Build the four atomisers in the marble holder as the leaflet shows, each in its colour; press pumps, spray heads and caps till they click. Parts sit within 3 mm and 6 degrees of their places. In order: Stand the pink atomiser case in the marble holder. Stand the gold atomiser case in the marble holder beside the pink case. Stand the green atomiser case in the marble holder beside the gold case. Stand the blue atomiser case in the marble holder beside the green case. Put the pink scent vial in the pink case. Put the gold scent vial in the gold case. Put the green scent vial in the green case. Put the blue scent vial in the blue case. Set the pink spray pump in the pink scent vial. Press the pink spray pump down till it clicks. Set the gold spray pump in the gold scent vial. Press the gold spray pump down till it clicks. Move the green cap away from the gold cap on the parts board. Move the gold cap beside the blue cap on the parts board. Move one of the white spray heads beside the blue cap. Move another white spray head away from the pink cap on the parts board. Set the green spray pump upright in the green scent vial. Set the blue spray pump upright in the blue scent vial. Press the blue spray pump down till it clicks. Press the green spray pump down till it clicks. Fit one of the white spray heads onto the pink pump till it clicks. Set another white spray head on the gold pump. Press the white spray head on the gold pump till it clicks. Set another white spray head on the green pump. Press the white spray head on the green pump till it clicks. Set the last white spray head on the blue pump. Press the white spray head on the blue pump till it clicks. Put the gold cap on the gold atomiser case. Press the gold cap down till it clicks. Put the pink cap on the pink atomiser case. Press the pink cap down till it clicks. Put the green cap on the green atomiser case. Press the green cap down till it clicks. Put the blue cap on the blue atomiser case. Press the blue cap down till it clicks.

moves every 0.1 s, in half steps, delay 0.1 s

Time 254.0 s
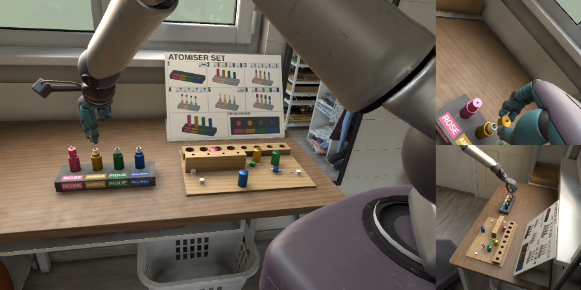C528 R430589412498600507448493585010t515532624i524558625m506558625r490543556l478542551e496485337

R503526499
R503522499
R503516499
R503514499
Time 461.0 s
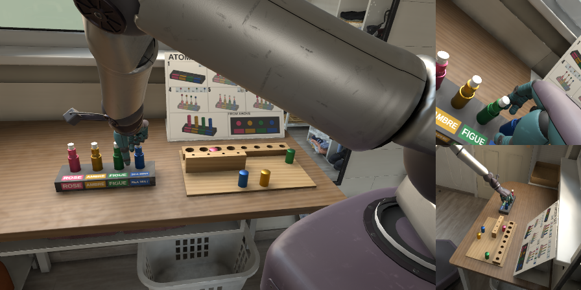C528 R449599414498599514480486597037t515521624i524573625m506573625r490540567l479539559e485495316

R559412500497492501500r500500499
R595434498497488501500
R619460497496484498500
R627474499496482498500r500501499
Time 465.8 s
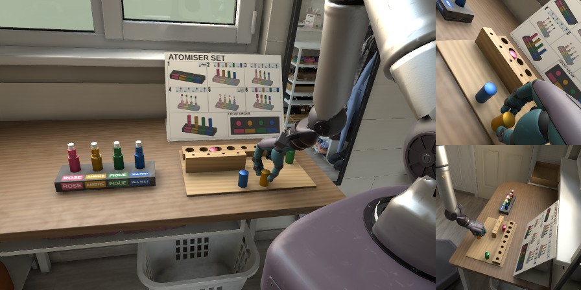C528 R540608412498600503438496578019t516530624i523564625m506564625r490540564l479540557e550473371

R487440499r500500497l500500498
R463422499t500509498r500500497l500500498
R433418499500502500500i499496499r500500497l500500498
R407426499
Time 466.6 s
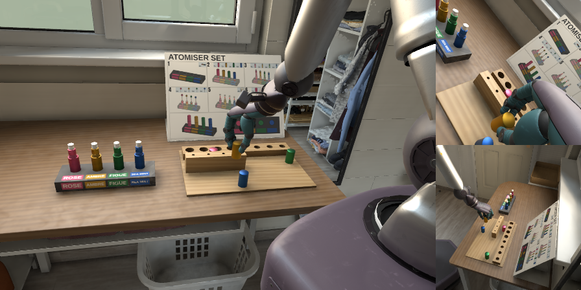C528 R514586412498600503440496580018t515530624i524563625m506563626r490541557l478541553e544458351

R374466498500504500500
R374470498502504501500
R374474498501504503500r499501499
R373476497502506501500
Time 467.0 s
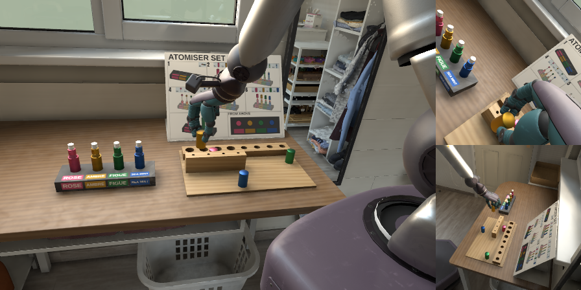C528 R490580412498600504442496581018t515530624i524563625m506563626r490542557l478541551e535458345

R374478498500506500500
R372480499
R374484500500504500500
R372486499502504501500
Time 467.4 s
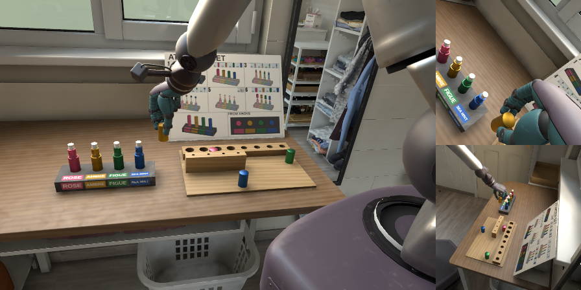C528 R467577412498600503444496583018t515530624i524563625m506563626r490542556l478541551e523462342

R373488497502504501500e440538498
R373492497502504501500e444544504
R376498500500504500500e441552509
R380508500499504502500e436560507
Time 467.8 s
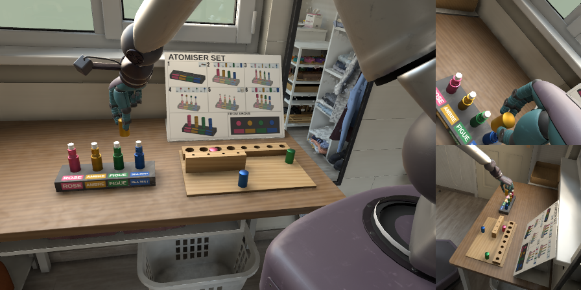C528 R443576412499600504447496584018t515530624i524563625m506563626r490542556l478541551e513469342

R402518499e443558506
R438528497e456550505
R472526499e472534503
R491514500e485518500
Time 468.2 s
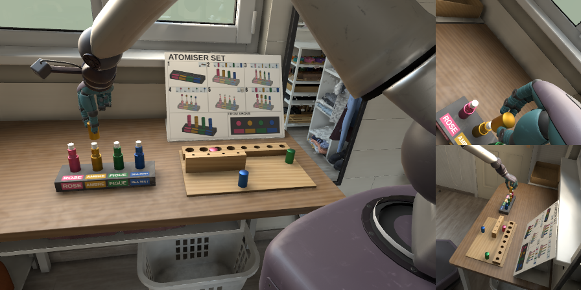C528 R429581412498600503448496585018t515530624i524563625m506563626r490542556l478541551e504478343

R500504500502500501500e493508501
Re497502501
hold
hold
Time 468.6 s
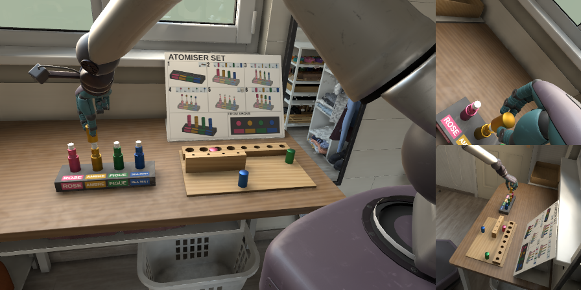C528 R429581412498600504448496585018t515530624i524563625m506563626r490542556l478541551e504479343

hold
hold
hold
R504496500
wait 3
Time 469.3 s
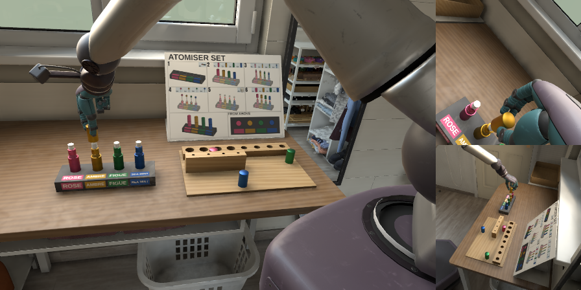C528 R429581412498600504448496585018t515530624i524563625m506563626r490542556l478541551e504479343

R503504499
R503512499497500501500
R503524499
R504532502
R504536502
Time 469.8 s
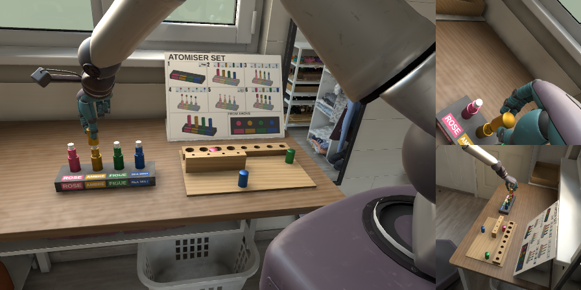C528 R429585412498600503448497585018t515530624i524563625m506563626r490542556l478541551e503481344

R503536499
R503528499
R503522499
R503512499
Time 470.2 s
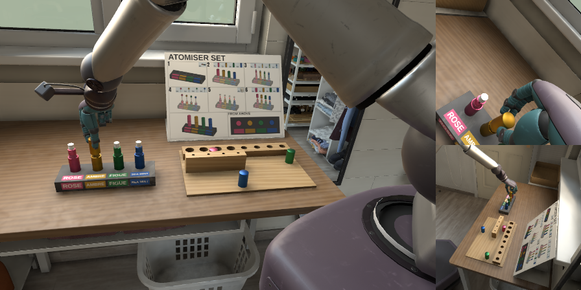C528 R429591412498600503448496585018t515530624i524563625m506563626r490542556l478541551e500484344

hold
hold
hold
Rt501507498i500497499m500495498r500501500
Rt500502500i500499500m500498500
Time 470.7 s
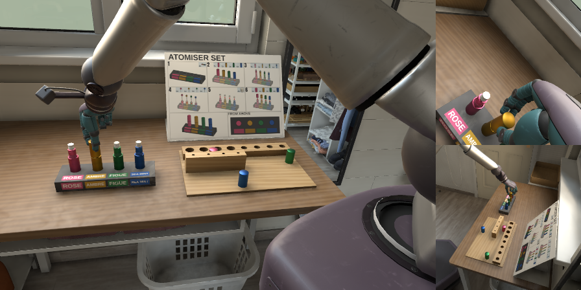C528 R429592412498600503448496585018t515530624i524563625m506563626r490542556l478541551e500485344

R503496499t500499500i500501500m500501500r500499500
Rt500497500i500504500m500503500r500499500
Rt500496500i500506500m500505500
Rt500493500i500507500m500508500r500499502l500500503
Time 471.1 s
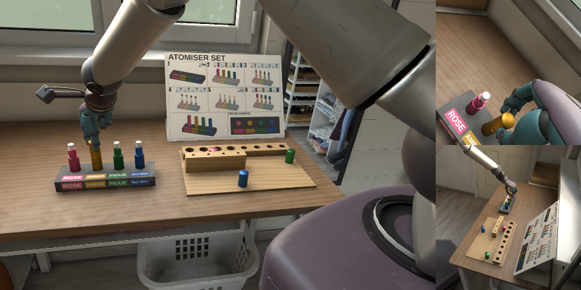C528 R429592412498600503448496585025t515527624i524566625m507566626r490542556l478541551e500484344

Rt500495500m500506500r500499506l500499503
Rt500497500m500503499l501498506
Rl501499504
Rr500500502l500500503
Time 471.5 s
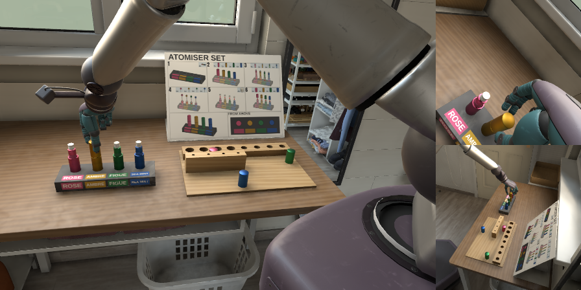C528 R429592412498600503448496585034t515522624i524571625m507572625r490541562l479540556e500484344

Rr500500502l500500502
Rr500500502
R503492499r500500502
R503474499r500500502l501500501
R503458497
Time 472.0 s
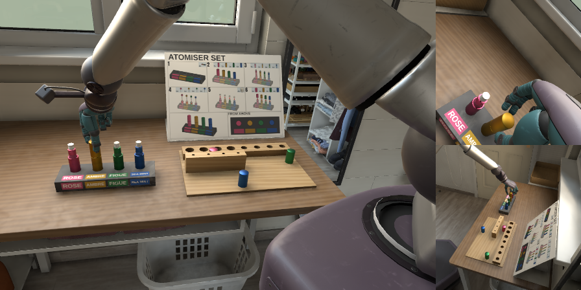C528 R429590412498600503448496585035t515522624i524571625m507572625r490541565l478540558e500484344

R509462489
R517480477l500499501
R522494470
R521498472
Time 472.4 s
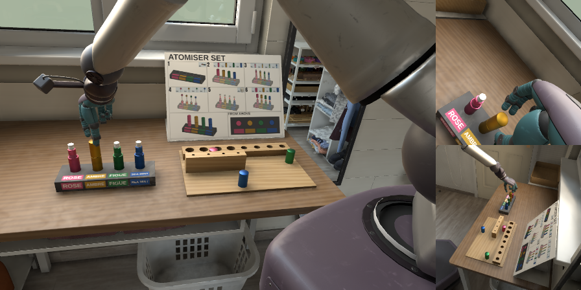C528 R431586409497600503448496585035t515522624i524571625m507572625r490541566l479539560e502479341

R515502480
R508508491
R504518495
R503522497
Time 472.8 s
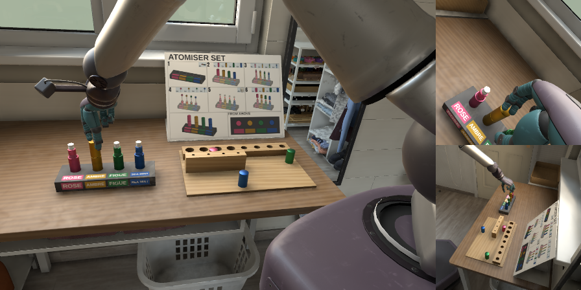C528 R433587407497600503448496585034t515522624i524571625m507571625r490541566l479539560e502478339

R504526495
R507532494
Rm500501502
Ri500502501m500502502
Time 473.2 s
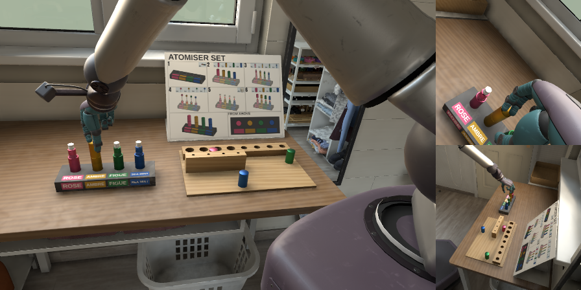C528 R433588407496600504448494585033t515522624i524569624m506570624r490541566l479539560e500479337

Ri500503502
Rm500503503
Ri500504502
R509526495t500499500i500506502m500505503
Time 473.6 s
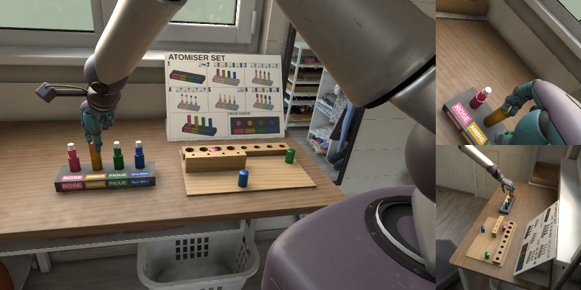C528 R433588406495600505448493585033t515522624i523569625m506570625r490541566l479539560e500479337

R509508495m500506502
R514486497495498496500i501507501m500506502
R540470513495486496500
R568456530497470497500m501502501
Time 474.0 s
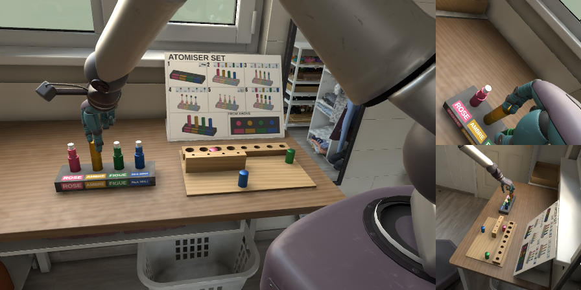C528 R435586406497600503445496583040t515521624i524576626m506576627r490541566l479539560e503477339

R592460540498460499500i500498499m500498499
R595474541500454500500i500496499m500497499
R594490541499452502500e652496621
R589496541499452502500
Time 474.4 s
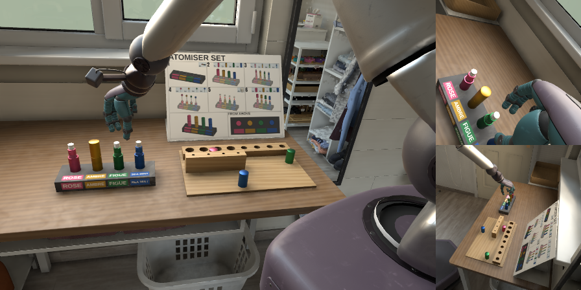C528 R451582414498600502425497566038t515521624i524573625m506574626r490541566l479539560e527470358

R590500539499452502500
R595504543499448502500e684568613
R604508547499442502500e693596604
R610510552499436502500
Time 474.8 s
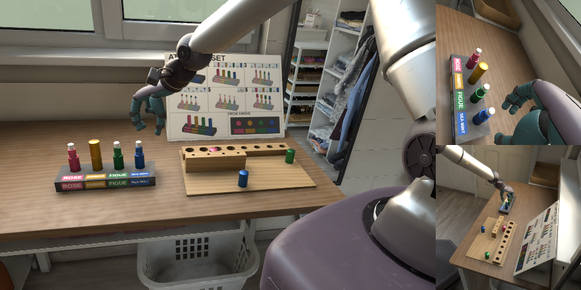C528 R468583421497600501408497539037t515521624i524573625m506573626r490541566l479539560e559480378

R618514556499434502500
R619520556498434504500
R619528556498434504500
R615536552499438502500
